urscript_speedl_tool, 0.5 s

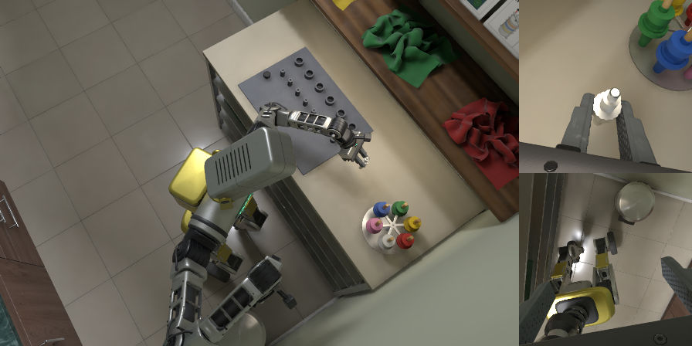R 23 1193 86, 0 100 0, -48 0 -88, 110. L 425 1520 572, 61 71 -35, -50 0 -87, 24. Base. Camera 1666, 1 95 32, 100 -1 0

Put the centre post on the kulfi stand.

speedl(in_tool([0.001, 0.000, 0.000, 0.00, 0.00, 0.00]), a=5) # right
rq_move(0) # right
speedl(in_tool([-0.001, -0.002, -0.001, 0.00, 0.00, 0.00]), a=5) # left
rq_move(228) # left
set_base([0.000, 0.000, -0.220])
